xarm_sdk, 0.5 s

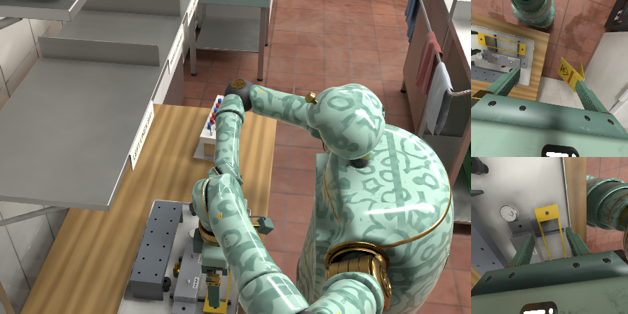R 351 -89 100, 0 -1 -100, -100 0 0, 62. L 323 231 352, 0 1 -100, 0 100 1, 110. Base. Camera 233 870 1221, 7 -75 -66, -99 -11 2
right.set_servo_cartesian([350.8, -89.1, 100.0, -179.9, -0.7, -90.0])
right.set_gripper_position(481)
left.set_servo_cartesian([322.9, 231.0, 351.7, 179.7, 0.0, -179.9])
left.set_gripper_position(850)
base.move(0.0, 0.0, 0.0)

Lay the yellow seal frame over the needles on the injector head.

right.set_servo_cartesian([351.1, -80.0, 95.6, -179.8, -0.4, -90.2])
right.set_gripper_position(504)
left.set_servo_cartesian([322.6, 230.3, 351.9, 179.7, 0.0, -179.9])
base.move(-0.1, -0.2, 0.0)
